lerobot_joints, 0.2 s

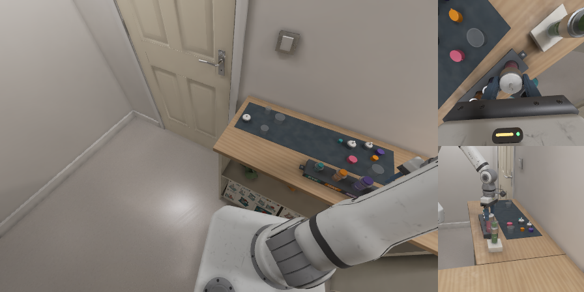R joints 54 28 111 0 41 0, 353 -397 975, 0 0 -100, -81 -59 0, 51. Torso joints 549. Base. Camera -7 166 1568, 55 12 -83, 22 -98 0
{"j1.pos": 53.6, "j2.pos": 28.3, "j3.pos": 110.7, "j4.pos": 0.1, "j5.pos": 41.2, "j6.pos": 0.1, "grip.pos": 46, "t1.pos": 548.9, "forward.pos": 0.0, "left.pos": 0.0, "turn_left.pos": 0.0}

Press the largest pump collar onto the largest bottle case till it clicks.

{"j1.pos": 53.6, "j2.pos": 28.8, "j3.pos": 110.9, "j4.pos": 0.1, "j5.pos": 40.6, "j6.pos": 0.1, "grip.pos": 37, "t1.pos": 549.0, "forward.pos": 0.0, "left.pos": 0.0, "turn_left.pos": 0.0}
